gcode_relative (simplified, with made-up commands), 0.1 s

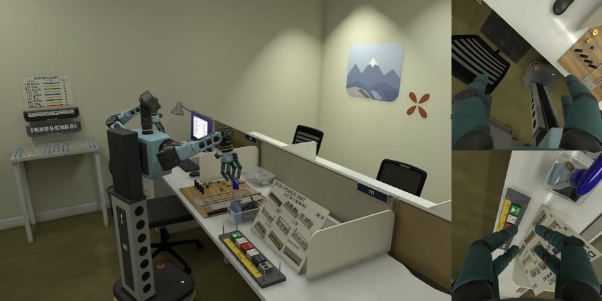R 176 -545 1065, 2 -22 -98, 100 6 1, 24, tips 19 -21 131, 19 20 131, -19 20 131, -19 -20 131. L 308 322 1127, 0 1 -100, 34 -94 -1, 112, tips 19 66 131, 19 -66 131, -19 -66 131, -19 66 131. Base. Camera -957 -1637 1672, 68 68 -28, 70 -71 -2

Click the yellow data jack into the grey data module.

T1 G91 G1 X21.9 Y18.3 Z1.6 A-0.4 B-0.1 C2.3 S25.1
T2 G91 G1 X0.4 Y-0.1 Z-0.1
